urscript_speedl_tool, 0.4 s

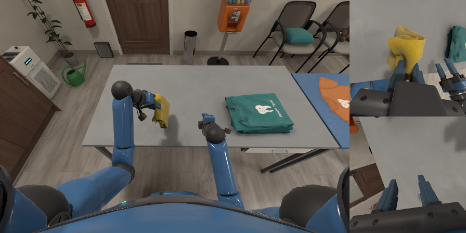R 164 658 423, 1 65 76, -1 76 -65, 44. L -91 566 441, 46 83 31, 88 -46 -8, 17. Base. Head 0 56. Camera 1565, 0 83 56, 100 0 0

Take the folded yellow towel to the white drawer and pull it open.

speedl(in_tool([0.000, 0.000, 0.000, 0.00, 0.00, 0.00]), a=5) # right
rq_move(136) # right
speedl(in_tool([0.000, 0.000, 0.000, 0.00, 0.00, 0.00]), a=5) # left
rq_move(228) # left
set_base([-0.104, -0.202, -0.004])
set_head([0.00, 0.00])
